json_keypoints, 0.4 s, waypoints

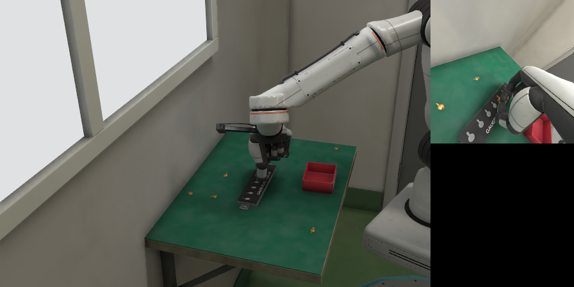R 448 274 25, 0 -1 -100, 59 -81 0, 0, tips 24 54 155, 27 79 156, 9 64 90, -15 61 80, -31 60 72. Camera -288 1255 767, 60 -65 -46, -75 -66 -4
{"arm": {"points": [448.5, 274.6, 145.3, 442.2, 282.1, 25.3, 453.9, 265.9, 25.4], "thumb": [24.0, 53.7, 154.8], "index": [26.5, 78.8, 156.2], "middle": [9.5, 63.7, 89.7], "ring": [-14.6, 60.6, 79.8], "little": [-31.3, 59.7, 72.3]}}

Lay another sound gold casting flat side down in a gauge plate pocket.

{"arm": {"points": [448.7, 284.0, 138.8, 442.5, 291.6, 18.8, 453.4, 274.7, 18.8], "thumb": [25.0, 58.4, 152.6], "index": [27.1, 74.7, 154.2], "middle": [9.5, 63.7, 89.6], "ring": [-14.8, 61.2, 79.2], "little": [-30.6, 59.3, 72.6]}}
